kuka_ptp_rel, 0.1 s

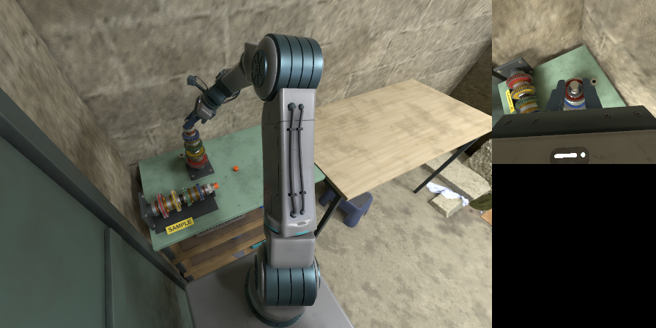R joints 25 32 20 95 46 51 75, 646 55 269, 29 67 -69, 92 -39 1, 28. Torso joints 518. Camera -10 117 746, 60 -28 -75, -42 -91 0

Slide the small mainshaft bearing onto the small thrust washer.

PTP_REL {A1 0.02, A2 0.42, A3 0.07, A4 0.16, A5 0.15, A6 -0.44, A7 -0.46}
